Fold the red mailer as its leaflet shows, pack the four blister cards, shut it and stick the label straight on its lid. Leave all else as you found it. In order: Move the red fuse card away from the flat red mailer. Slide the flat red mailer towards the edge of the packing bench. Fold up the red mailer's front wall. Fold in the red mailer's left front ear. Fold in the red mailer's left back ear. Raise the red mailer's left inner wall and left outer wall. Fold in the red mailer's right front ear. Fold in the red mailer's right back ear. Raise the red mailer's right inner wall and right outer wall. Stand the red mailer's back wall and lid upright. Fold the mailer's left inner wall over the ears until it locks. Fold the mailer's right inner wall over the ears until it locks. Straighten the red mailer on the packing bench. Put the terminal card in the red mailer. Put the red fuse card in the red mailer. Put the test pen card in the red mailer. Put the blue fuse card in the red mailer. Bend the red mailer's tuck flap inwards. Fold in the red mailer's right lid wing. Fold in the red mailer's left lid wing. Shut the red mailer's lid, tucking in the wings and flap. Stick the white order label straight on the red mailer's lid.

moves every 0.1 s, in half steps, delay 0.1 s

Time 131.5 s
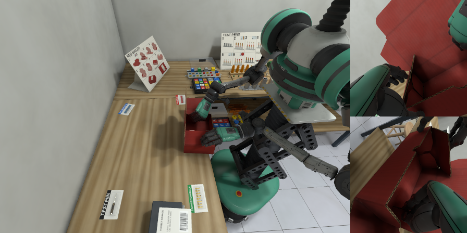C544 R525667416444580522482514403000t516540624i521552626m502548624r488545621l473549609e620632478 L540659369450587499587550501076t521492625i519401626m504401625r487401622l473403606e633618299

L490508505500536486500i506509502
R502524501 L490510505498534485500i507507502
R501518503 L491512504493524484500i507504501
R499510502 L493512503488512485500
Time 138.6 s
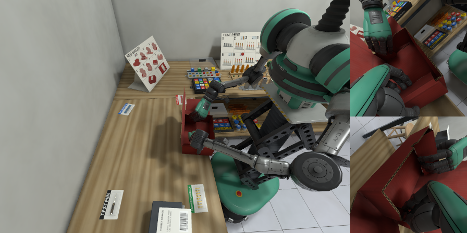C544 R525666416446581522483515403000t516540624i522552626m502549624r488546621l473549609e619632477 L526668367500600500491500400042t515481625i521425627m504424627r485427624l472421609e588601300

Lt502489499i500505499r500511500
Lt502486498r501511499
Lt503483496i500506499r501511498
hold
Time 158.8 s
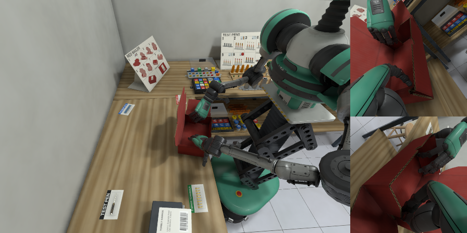C544 R524666415446581522483515403000t517540624i521552626m506549624r488546620l473549609e619633477 L528670362488599501510502401096t512523619i521423626m504368619r485373612l467385595e589585289

L492498502497532486500
Rt504541475m500488492r501497498 L492498502497528489500
L494498501499522490500
L496500500498518492500e477498521
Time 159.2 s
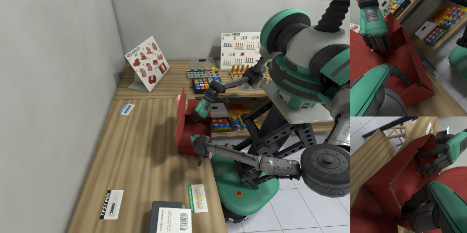C544 R524666415446581522483515403000t517540624i521552626m503549624r489546620l473549609e619633477 L527670363498600501489501401096t512524618i521423625m504368619r485373612l467385595e584588295

Rm502491494r500498499 L496500500499512494500
L498500499499506497500
L500500500
Rm501488493r500497498
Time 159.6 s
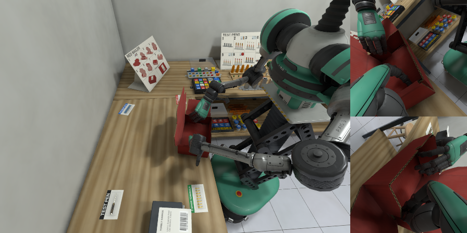C544 R524666415446581522483515403000t517540624i521553626m505549624r489546620l473549609e619633477 L527670363500600501483501401096t512524618i521423625m504368619r485373612l467385595e581587297

hold
hold
Rm502491495
L501500498
L502500497
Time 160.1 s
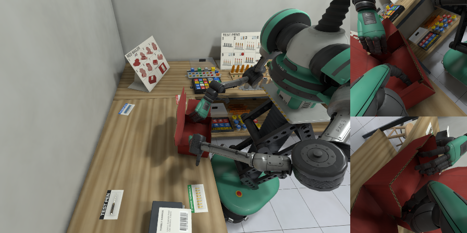C544 R524666415446581522483515403000t517540624i521553626m502549624r488546619l473549609e619633477 L527670363500600501483501401096t512524618i521423626m504368619r485373612l467385595e581587297

hold
hold
hold
Lt502491504m500514506r502516508l504507506
Lt504478506m500520508r502519509l504509507
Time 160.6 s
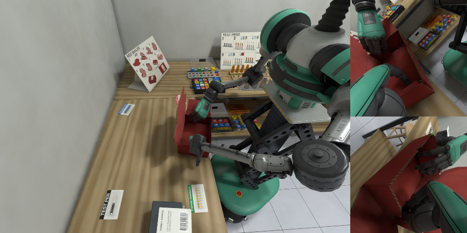C544 R524666415446581522483515403000t517540624i521553626m502549624r488546619l473549609e619633477 L527670362500600501483501401096t512524618i521423626m504369619r485373613l467385595e581587297

Lt505474507m499520508r500519508l502509507
Lt504469505m499520505r500520505l501509505
Lt503478503m500521503r500520504l502511506
Lt502484501m500521502r501518502l502510505
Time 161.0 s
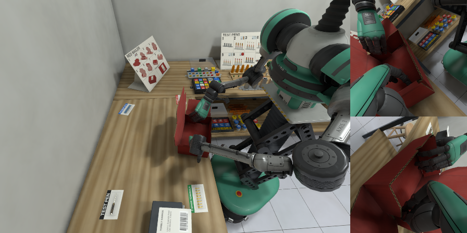C544 R524666415446581522483515403000t517540624i521553626m502549624r488546619l473549609e619633477 L527670362500600501483501401068t518492626i521423626m503396628r486400623l471400605e581587297

Lt502487499m500517500r501513500
Lt501488498m500512498r500509499
Lm500508498r500507498
Lt500496499m501506497r500506498
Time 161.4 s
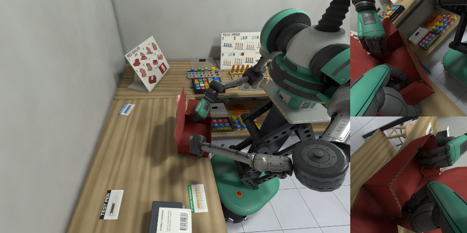C544 R524666415446581522483515403000t517540624i521553626m502549624r488546619l473549609e619633477 L527670362500600501483501401040t520475625i521423626m504417628r487417624l472407608e581587297

Lm500504498
hold
Lt500503500i500499500m500506499r500507500
Lt501487500m500510502r499510502
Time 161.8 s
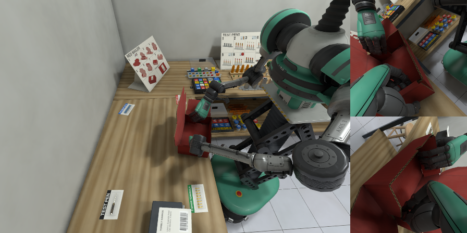C544 R524666415446581522483515403000t517540624i521553626m502549624r488546619l473549609e619633477 L527670362500600501483501401036t520473625i521423626m504422626r487423622l472407608e581587297

Lt502478496i500507500m500516497r499516497
Li501509501m500518494r500518495
Lt502474491i501514499m500515494r500518494
L501498503t501470486i500515497r501517492
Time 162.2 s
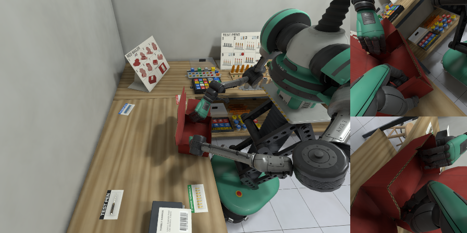C544 R524666415446581522483515403000t517540624i521553626m502548624r488545619l473549609e619633477 L527670362500600500483500401012t521461624i522432626m503437623r486438620l471408608e581587297

Lt500468485i499516496r502517492
Lt500471486i499514496
Li499514496m501506497
Rt503541475m503492494r500499500 Lt501472486i500515495
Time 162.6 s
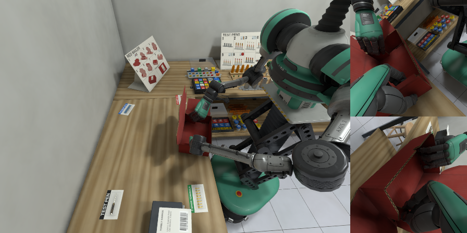C544 R524666415446581522482515403000t517540624i521553626m502548623r488544619l473549609e619633477 L527670362501600500482500402004t521458624i521440625m503439623r485441619l470408608e581587297

hold
Rm501490493
Rm498486491r501498499
Rm498485490
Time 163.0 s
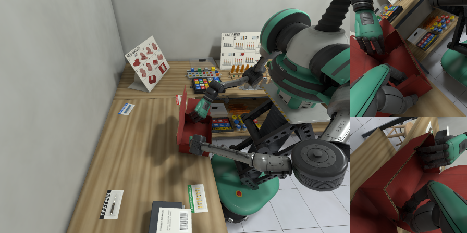C544 R524666415446581522482515403000t518540624i521553626m507549623r488544619l473549609e619633477 L527670362501600500482500402003t521459624i523440625m504440623r485441619l470408608e581587297

L497504501
Rm500489493r500499500 L497512501
L499518502
L500522500499498502500
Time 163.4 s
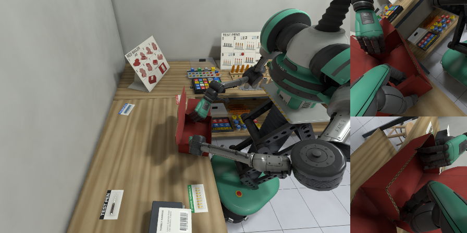C544 R524666415446581522482515403000t517540624i521553626m505548623r489544619l473549609e619632477 L527671362501600500482500402003t521459624i523441625m504440622r485441619l470408608e581588298

L500522500
L500522500
hold
hold
Lt495509500i500491499m500491498r500490499
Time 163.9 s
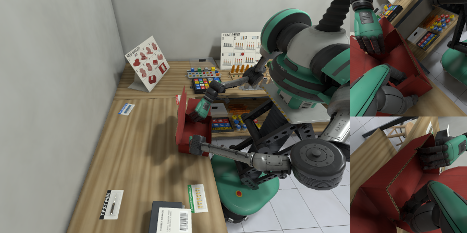C544 R524666415446581522482515403000t517540624i521553626m505548623r489544619l473549609e619632477 L527671362500600500482500402003t521459624i523441624m504440622r485442619l470408608e581588298

Lt494521500i499491499m501491498r501491498
Lt495520499i499491499m501491498r502491498
Lt498519500i499491498m500488500r502491498
Lt500501501i501490499m499492501r500489499
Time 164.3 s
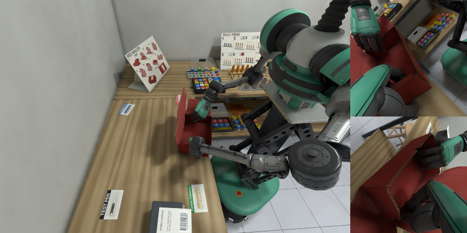C544 R524666415446581522483515403000t517540624i521553626m505548623r489544619l473549609e619633477 L527674362500600500483500402034t516479624i522430623m505429620r487431616l472407608e581589298

Lt501493501i503488499m499495501r497489501
Lt501490501i505490502m500500501r497497502
Lt500493500i504499502m500502501r497502502
Ri497473486r500497499 Li500506502m500503501r499504501
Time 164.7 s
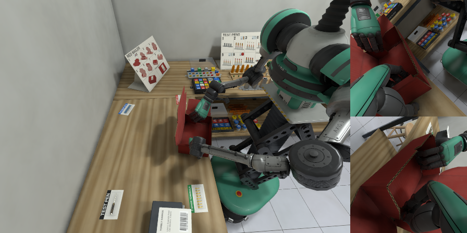C544 R524666415446581522483515403000t517540624i521553626m505548623r489545620l473549609e619633477 L527673362500600500483500401036t517472625i527418624m504424621r484423618l471408608e581589298

Li498508500m500504501r499503501
Li497507500
Rr501496498 Li498506500
Li499502500m500500499
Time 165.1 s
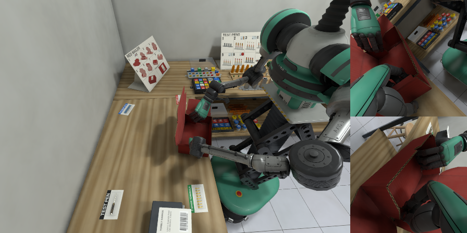C544 R524666415446581522483515403000t517540624i521553626m505548623r488544620l473549609e619633476 L527673362500600500483500401029t516471625i524427624m504427622r484426619l471408608e581589298

Li500502500m500498498
L499496497i500501499m500496497
L499490497m500498499
L498486499m500499501
L500486500i500502499
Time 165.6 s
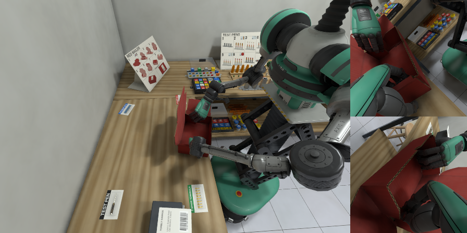C544 R524666415446581522483515403000t517540624i521553626m505548623r488544620l473549609e619633476 L527672362500600500483500401030t516471625i524427624m504424620r484426619l471408608e581588298

L500490500m500501501
Li500503500
Li500503501
hold
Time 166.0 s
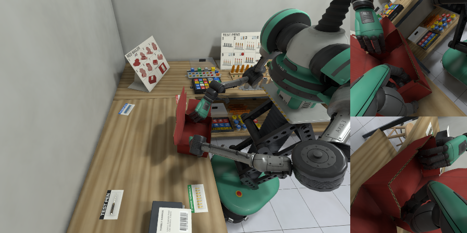C544 R524666415446581522483515403000t517540624i521553626m505548623r488544620l473549609e619633477 L527671362500600500483500401029t516471625i524427624m504425621r484426619l471408608e581588297

Rr501495498 Li500502501
Lt500480496i497501501m500509502r503508503
Lt502473493i497509501r502508503
Rr502494497 Lt503475492m500509502r502508502
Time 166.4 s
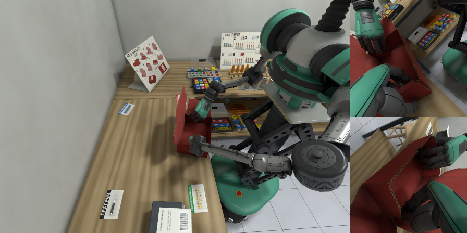C544 R524666415446581522483515403000t517540624i521553626m505548623r488543620l473549609e619633477 L527671362500600500483500401020t516464624i523428625m504429623r485429621l471408608e581588297

Lt505466483i499509501m499509502r501509502
Lt506464478i499509500m499509501r501509501
Ri497472485m500491494r500499499 Lt505465477m499510501r500509501
Lt505464476i500509500m500510501r500511500
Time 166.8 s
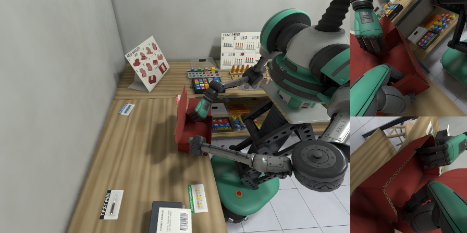C544 R524666415446581523482515403000t518540624i521553626m505547623r489541619l473549609e619633477 L527671362500600500482500402004t518452622i522433628m503433627r486433624l471408608e582588297

Lt505464475i500511499m501510501
Rm499488492r501498499 Lt505463474m502511499r501511498
hold
hold
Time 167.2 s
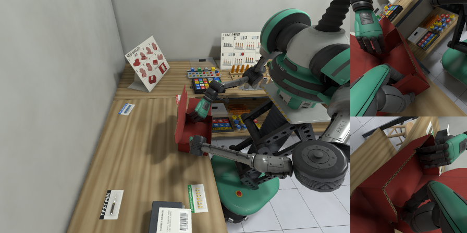C544 R524666415446581523482515403000t518540624i521553626m506548623r489542619l473549609e619633477 L527671362500600500482500402003t517452622i523434629m503434630r485434626l471408608e582588297

Rm500490493r500499499 L499506502
Rm500491494r499500500 L501512503
L501518503
Rm501492495r500498499 L501522503
